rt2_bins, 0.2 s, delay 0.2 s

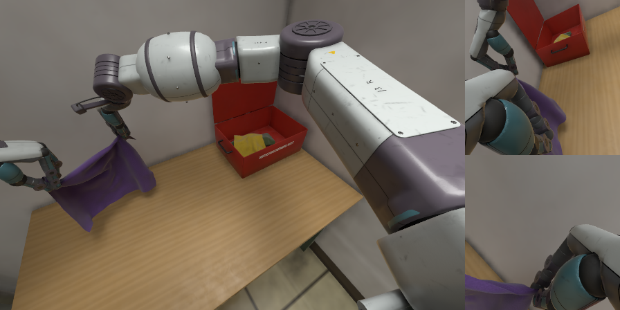R 690 260 1152, 4 2 -100, 81 59 4, 0, tips 21 50 153, 32 64 155, 6 55 151. L 495 395 1154, 1 -1 -100, -71 70 -2, 0, tips 21 -49 153, 30 -62 155, 5 -59 154. Base. Head -12 45. Camera 115 -17 1545, 69 -15 -71, -21 -98 0

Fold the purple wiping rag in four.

0 128 143 113 126 129 129 255 128 128 128 128 128 128 128 128 128 125 142 113 128 129 130 255 128 128 128 128 128 128 128 128 128 128 128 128 128 128
